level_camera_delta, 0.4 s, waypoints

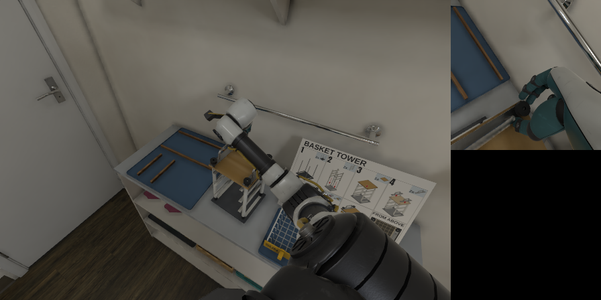R 42 533 624, 0 100 0, 8 0 100, 29, tips 15 25 125, 23 69 126, 6 69 125, -10 40 66, -22 39 60. Base. Head -43 43. Camera 786, 0 68 73, 100 0 0

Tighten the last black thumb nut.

R500466500500500500501t500500500i500500500m500501500l500500500 B500500500 E501499
